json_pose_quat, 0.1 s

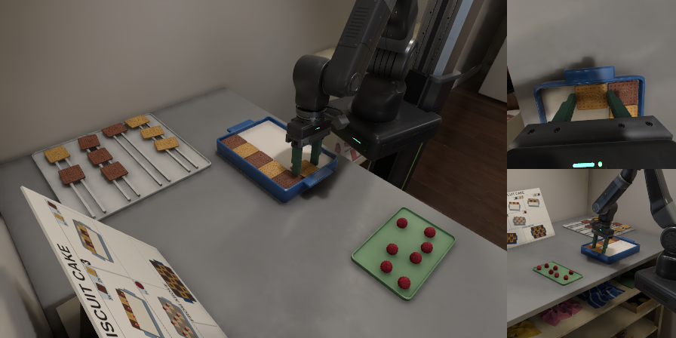R 437 140 901, 5 15 -99, 97 22 8, 59. Base. Camera 885 628 1419, -40 -66 -64, -87 49 4
{"arm": {"position": [0.437, 0.140, 0.901], "rotation": [0.029, -0.620, -0.780, -0.074], "gripper": 0.059}, "base": [0.000, 0.000, 0.000]}

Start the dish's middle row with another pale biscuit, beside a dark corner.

{"arm": {"position": [0.437, 0.139, 0.901], "gripper": 0.074}}
